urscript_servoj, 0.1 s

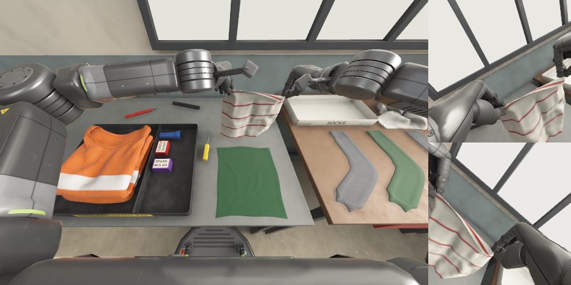R joints 118 67 -108 121 54 -53 61, 523 -253 269, 34 5 -94, 93 13 34, 0, tips 15 42 124, 26 50 126, 5 42 122, -10 43 56, -22 42 51. L joints 99 24 -85 109 42 -70 88, 524 -51 280, 29 -30 -91, -93 13 -35, 0, tips 15 -43 124, 22 -50 126, 4 -47 125, -13 -47 122, -27 -49 109. Torso joints 280. Base. Head 0 50. Camera 94 -2 561, 60 0 -80, 0 -100 0
servoj([2.0674, 1.1640, -1.8902, 2.1043, 0.9430, -0.9210, 1.0647]) # right
rq_move(255) # right
set_thumb([0.015, 0.042, 0.124]) # right
set_index([0.026, 0.050, 0.126]) # right
set_middle([0.005, 0.042, 0.122]) # right
set_ring([-0.010, 0.043, 0.056]) # right
set_little([-0.022, 0.042, 0.051]) # right
servoj([1.7218, 0.4140, -1.4921, 1.9052, 0.7408, -1.2282, 1.5405]) # left
rq_move(255) # left
set_thumb([0.015, -0.043, 0.124]) # left
set_index([0.022, -0.050, 0.126]) # left
set_middle([0.004, -0.047, 0.125]) # left
set_ring([-0.013, -0.047, 0.122]) # left
set_little([-0.027, -0.049, 0.109]) # left
set_torso([0.280])
set_base([0.000, 0.000, 0.0000])
set_head([0.0017, 0.8742])

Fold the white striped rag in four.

rq_move(253) # right
set_thumb([0.020, 0.074, 0.107]) # right
set_index([0.018, 0.031, 0.117]) # right
set_middle([0.004, 0.031, 0.115]) # right
set_ring([-0.010, 0.042, 0.056]) # right
set_little([-0.021, 0.041, 0.051]) # right
servoj([1.7219, 0.4149, -1.4921, 1.9056, 0.7409, -1.2277, 1.5396]) # left
set_thumb([0.022, -0.087, 0.095]) # left
set_index([0.017, -0.022, 0.111]) # left
set_middle([0.006, -0.034, 0.118]) # left
set_little([-0.028, -0.049, 0.109]) # left
set_base([0.000, 0.000, 0.0002])
